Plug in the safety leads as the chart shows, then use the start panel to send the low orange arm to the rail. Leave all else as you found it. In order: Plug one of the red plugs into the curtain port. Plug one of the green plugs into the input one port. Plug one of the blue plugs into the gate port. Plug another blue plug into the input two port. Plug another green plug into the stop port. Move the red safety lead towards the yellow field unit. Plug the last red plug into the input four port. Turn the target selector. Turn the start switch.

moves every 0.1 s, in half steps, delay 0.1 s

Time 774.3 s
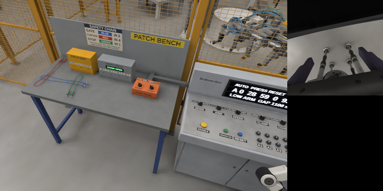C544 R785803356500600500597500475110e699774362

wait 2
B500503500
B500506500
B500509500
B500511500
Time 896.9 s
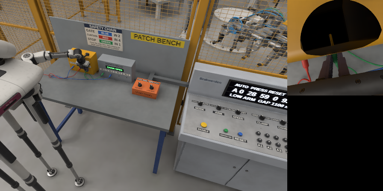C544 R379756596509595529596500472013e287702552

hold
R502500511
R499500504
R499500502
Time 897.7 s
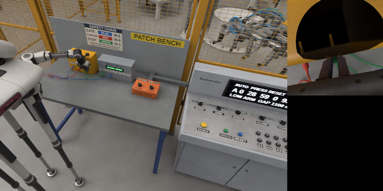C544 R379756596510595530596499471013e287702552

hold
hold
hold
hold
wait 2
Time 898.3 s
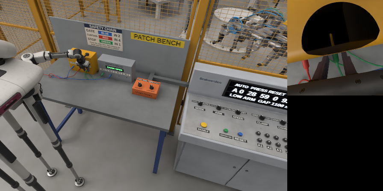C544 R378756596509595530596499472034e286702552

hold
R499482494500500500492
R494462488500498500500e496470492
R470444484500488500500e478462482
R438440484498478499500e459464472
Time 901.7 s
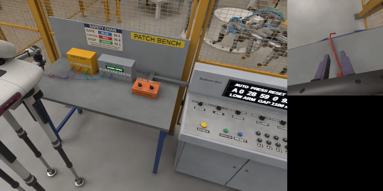C544 R274763593487599504526500597026e241706510

R498536499499490494500
R498528499
R501516498
hold
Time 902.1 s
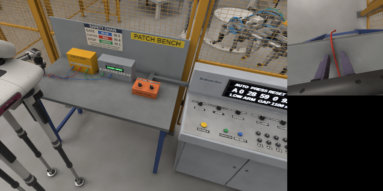C544 R273770593491600502520500598026e241709510

hold
hold
R499500502500500500474
hold
R500500500
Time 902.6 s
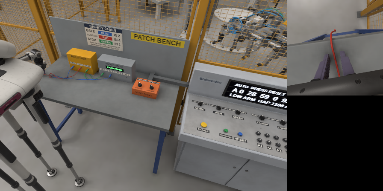C544 R273770593491600502520500598026e241709510

hold
hold
hold
hold
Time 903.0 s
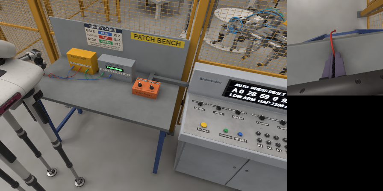C544 R274770593491600502520500598004e241709510

hold
R504482498
R509462497500502500500
R513442495500504500500
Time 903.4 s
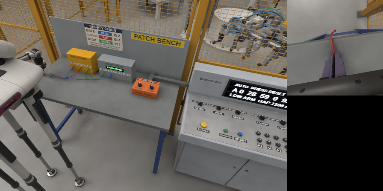C544 R274766593491600502521500598004e241708510

R516434491498504499500e504462498
R517428490498504499500
R521426488500504500500
R527426482500506500500
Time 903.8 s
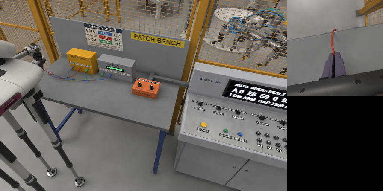C544 R278752591491600502524500597004e242700509

R533426474499508502500
R539426468501510503500e507454490
R544428465501510503500
R546430461501510503500
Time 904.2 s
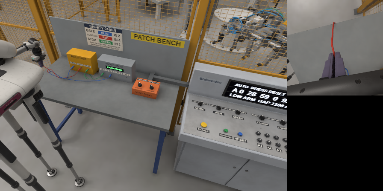C544 R286737585490599504530500595004e243692507

R547432460501512503500
R548436458501512503500
R551438455501512503500e510460490
R552446449501512503500
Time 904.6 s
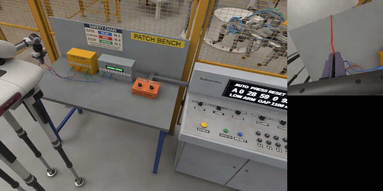C544 R296724576488599505538500593004e245685506

R554454443501514503500
R556466439499514502500
R557476435499512502500
R559484431500512500500e507478490
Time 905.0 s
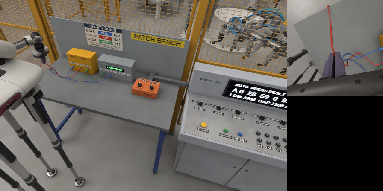C544 R307716564487599507546500589004e246680504

R559488429502514501500e504492501
R558490430500514500500e508496510
R559492431499514502500e511496520
R563496434499512502500e517494529
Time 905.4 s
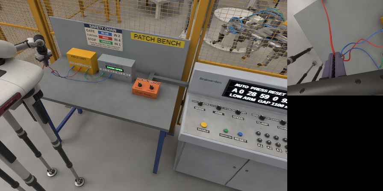C544 R319714549487599509555500584004e248677505

R566504439502512501500
R571522454502510501500
R572540469501508503500
R570554490
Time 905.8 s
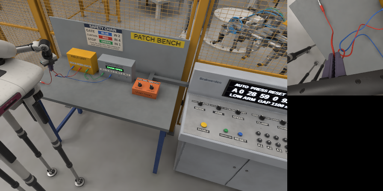C544 R333718539485598511560500580004e254674513

R564564505502500501500e547512573
R559568514e548526579
R559572516502500501500
R558570518e556522570
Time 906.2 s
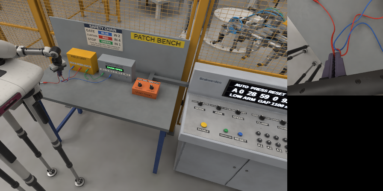C544 R345732541484598511560501580004e265675527

R559570516503500502500e557540576
R558568518
R558570518502498501500
R558568518502498501500
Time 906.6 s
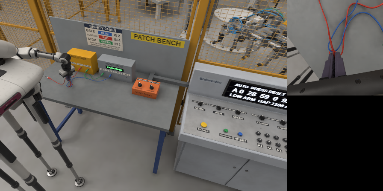C544 R357746545482598512560501580004e278682541

R558570518
R555568516503500499500
R549564514502498501500
R536552508
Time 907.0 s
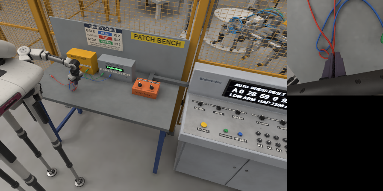C544 R368760548481597513559501581004e291687550

R523540506
R509522501e511504505
Re503496499
hold
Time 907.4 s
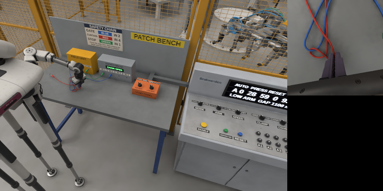C544 R371766549481597513558500581004e295689552

hold
R500500500
hold
hold
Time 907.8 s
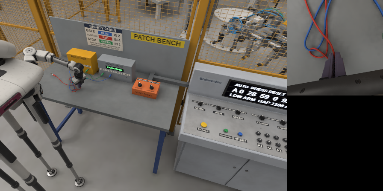C544 R371766549481597513559501581004e295689552

hold
hold
hold
hold
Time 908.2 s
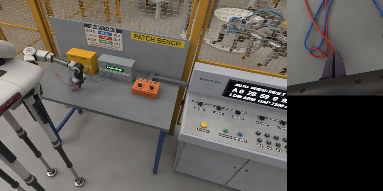C544 R371766549481597513558501581004e295689552

hold
hold
hold
hold
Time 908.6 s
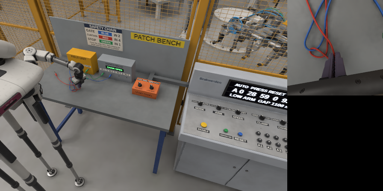C544 R371766549481597513559501581004e295689552

hold
hold
hold
hold
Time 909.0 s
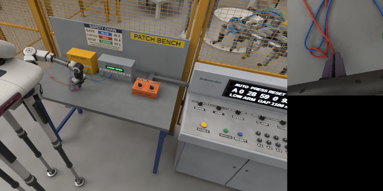C544 R371766549481597513559501581004e295689552

hold
hold
hold
hold
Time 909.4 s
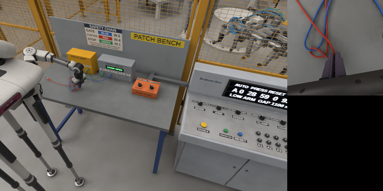C544 R371766549481597513559501581004e295689552

hold
hold
hold
hold
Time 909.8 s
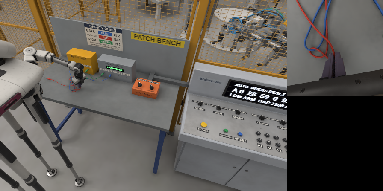C544 R371766549481597513558501581004e295689552

hold
hold
hold
hold
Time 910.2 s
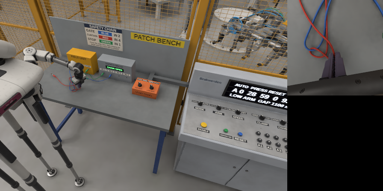C544 R371766549481597513558501581004e295689552

hold
hold
hold
hold
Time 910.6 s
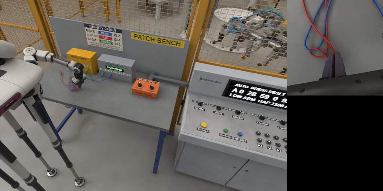C544 R371766549481597513558501581004e295689552

hold
hold
hold
hold
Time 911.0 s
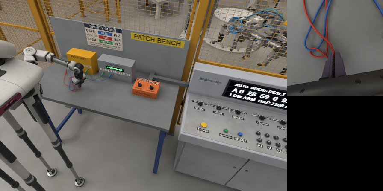C544 R371766549481597513558501581004e295689552

hold
hold
hold
hold
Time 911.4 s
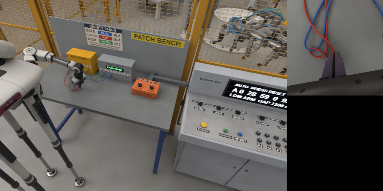C544 R371766549481597513558501581004e295689552

hold
hold
hold
hold
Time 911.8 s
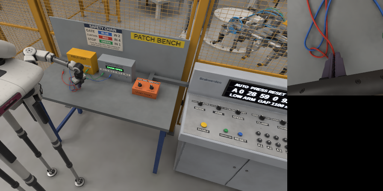C544 R371766549481597513558501581004e295689552

hold
hold
hold
hold
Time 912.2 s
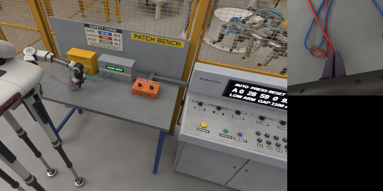C544 R371766549481597513559501581004e295689552

hold
hold
hold
hold
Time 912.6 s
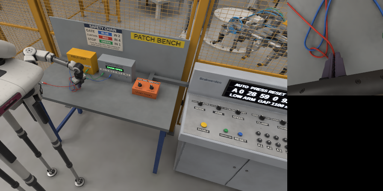C544 R371766549481597513558501581004e295689552

hold
hold
hold
hold
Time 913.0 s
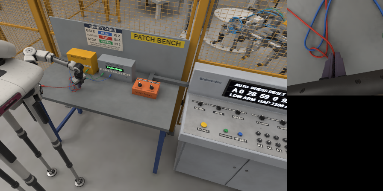C544 R371766549481597513558501581004e295689552

hold
hold
hold
hold
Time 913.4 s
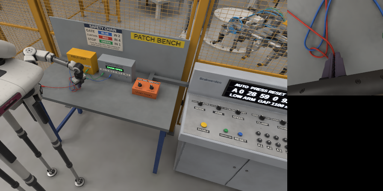C544 R371766549481597513558501581004e295689552

hold
hold
hold
hold
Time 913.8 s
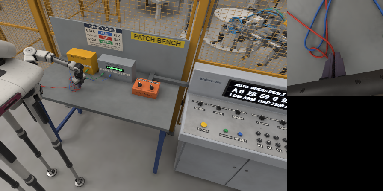C544 R371766549481597513558501581004e295689552

hold
hold
hold
hold
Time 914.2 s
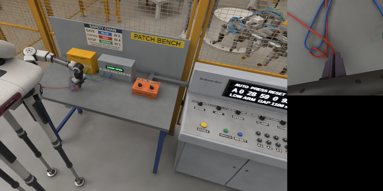C544 R371766549481597513558501581004e295689552

hold
hold
hold
hold
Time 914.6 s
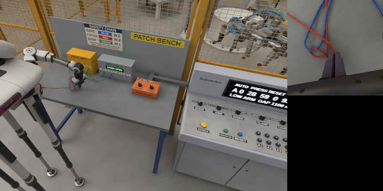C544 R371766549481597513558501581004e295689552

hold
hold
hold
hold
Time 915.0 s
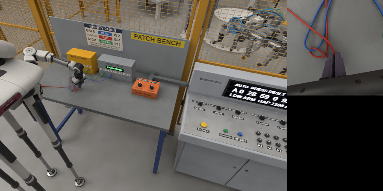C544 R371766549481597513559501581004e295689552

hold
hold
hold
hold
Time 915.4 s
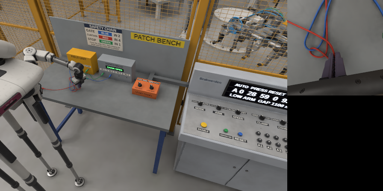C544 R371766549481597513559501581004e295689552

hold
hold
hold
hold
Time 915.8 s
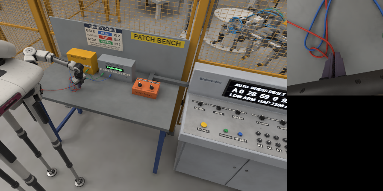C544 R371766549481597513558501581004e295689552

hold
hold
hold
hold
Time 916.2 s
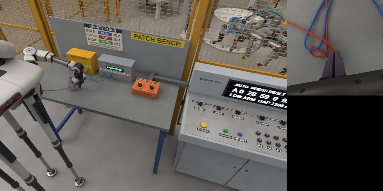C544 R371766549481597513558501581004e295689552

R500500500502500501530
hold
hold
hold
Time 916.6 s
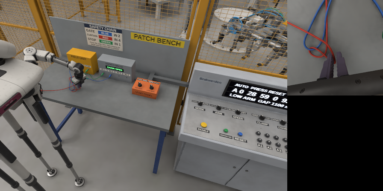C544 R371766549480597514559500581024e295689552

hold
hold
hold
R500488500
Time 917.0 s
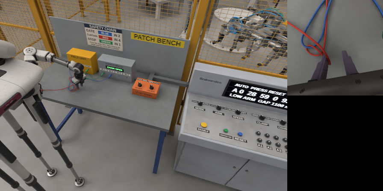C544 R371766549480597514559500581034e295689552

R497470501
R488452504
R477442506500498500500
R452444510502494501500
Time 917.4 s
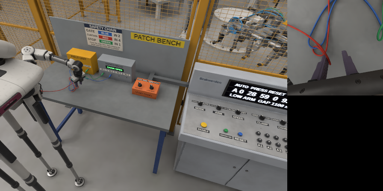C544 R369757549480597514558500581034e292686549

R421454516502490504500e424472455
R399464520504486505500e410476443
R390468522503484507500e409482438
R392470523503484507500e414488434
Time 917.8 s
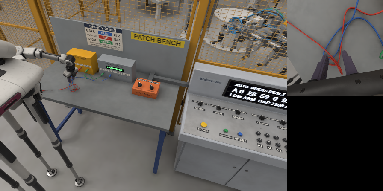C544 R351749553477596514551500586034e275681539

R393472521503484507500e419490430
R405474518504486505500e433492435
R422478514504490505500
R449486511502494504500
